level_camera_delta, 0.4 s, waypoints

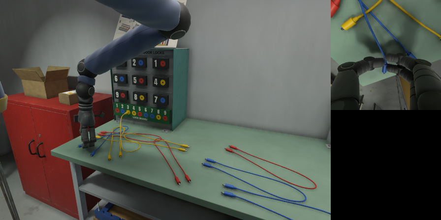R -372 443 811, -8 99 -6, 58 0 -82, 1, tips 0 -14 159, 15 7 159, -15 12 160. Base. Camera 464, 0 31 95, 100 -1 0

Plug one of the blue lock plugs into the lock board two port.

R539456527501556490499t500510494i500495498m500490496 B500500500
